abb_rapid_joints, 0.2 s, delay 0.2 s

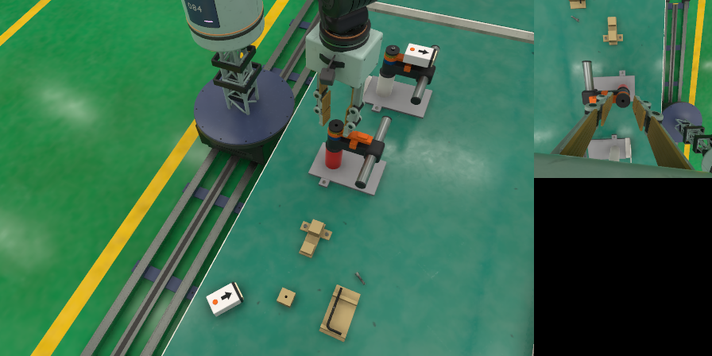R joints -52 42 101 0 37 62, 514 623 185, 0 0 -100, -17 -98 0, 50. Torso joints 189. Camera 1100 797 922, -44 -30 -85, -43 90 -9
MoveAbsJ [-52.2,41.9,100.9,-0.1,37.1,62.3], vmax, fine, tool0;
g_MoveTo 50.3;
Set_torso [189.4];

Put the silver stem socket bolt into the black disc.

MoveAbsJ [-51.0,43.7,94.0,-0.1,42.3,52.7], vmax, fine, tool0;
